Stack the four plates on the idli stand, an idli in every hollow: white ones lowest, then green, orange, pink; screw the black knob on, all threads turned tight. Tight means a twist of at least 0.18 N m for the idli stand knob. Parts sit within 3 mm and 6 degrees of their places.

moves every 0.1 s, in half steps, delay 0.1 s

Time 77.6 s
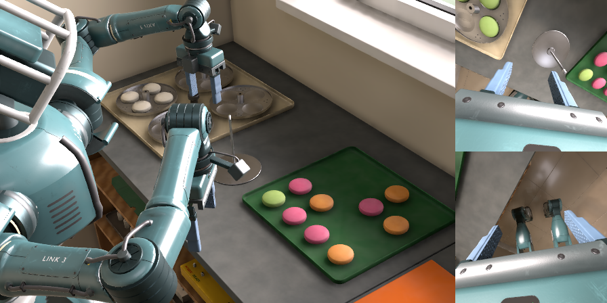C534 R469711506500600500480499402110e453671434 L466720636500600501574500432064e395682654

L560496423500538500500
L558502425500536500500
L557510427498536499500
L554522430499536498500
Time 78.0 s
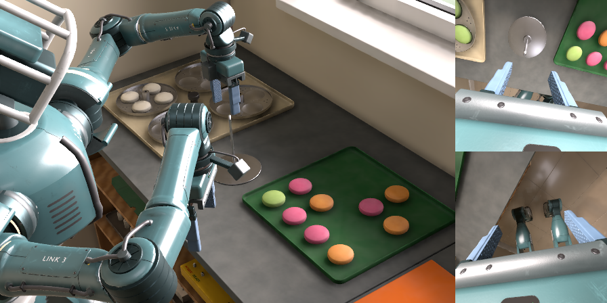C534 R469711506500600500480499402110e453671434 L481718617499600500548501412064e420683653

L551542435501532498500
L546562440500526500500
L542580445500522500500
L537588454501520498500
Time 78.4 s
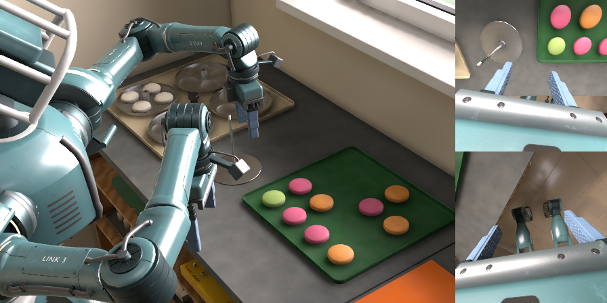C534 R469711506500600500480499402110e453671434 L492729603499600500527501404064e435686649

L534592460499520498500
L532594459498520499500
L528582464500518500500
L522564473500514500500e532516480
